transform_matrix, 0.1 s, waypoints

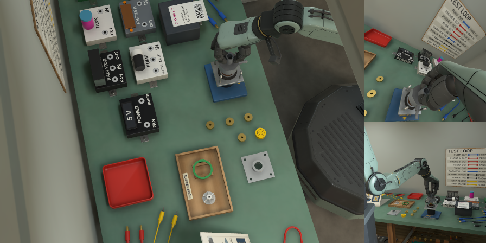R 517 -359 166, 0 0 -100, 71 -70 0, 13, tips 20 40 148, 31 72 149, 8 71 149, -14 51 68. Base. Camera 1051 163 1591, -20 -29 -94, -83 56 1
matrix: 0.704 0.710 0.001 0.517 0.710 -0.704 0.002 -0.359 0.002 -0.001 -1.000 0.166; gripper: 0.013; thumb: 0.020 0.040 0.148; index: 0.031 0.072 0.149; middle: 0.008 0.071 0.149; ring: -0.014 0.051 0.068
base: 0.000 0.000 0.000

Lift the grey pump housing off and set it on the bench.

matrix: 0.705 0.709 0.002 0.517 0.709 -0.705 0.005 -0.360 0.005 -0.002 -1.000 0.171; gripper: 0.000; thumb: 0.020 0.052 0.145; index: 0.030 0.066 0.148; middle: 0.007 0.065 0.147
base: 0.000 0.000 -0.001
